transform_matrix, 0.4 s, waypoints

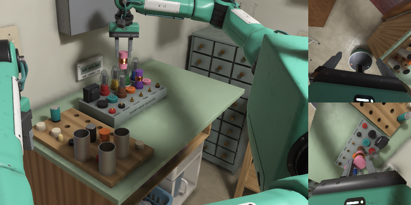R 565 -560 1149, 0 1 -100, 95 30 0, 36. L 622 135 1165, 0 0 -100, 0 -100 0, 110. Base. Camera 310 555 1572, 9 -87 -49, -99 -14 6
right matrix: -0.297 0.955 0.001 0.565 0.955 0.297 0.006 -0.560 0.005 0.003 -1.000 1.149; gripper: 0.036
left matrix: 1.000 0.000 -0.002 0.622 0.000 -1.000 0.001 0.135 -0.002 -0.001 -1.000 1.165; gripper: 0.110
base: 0.000 0.000 0.000

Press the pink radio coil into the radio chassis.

right matrix: -0.296 0.955 -0.003 0.508 0.955 0.296 0.007 -0.698 0.008 -0.001 -1.000 1.158; gripper: 0.000
left matrix: 1.000 0.000 -0.001 0.622 0.000 -1.000 0.001 0.135 -0.001 -0.001 -1.000 1.165
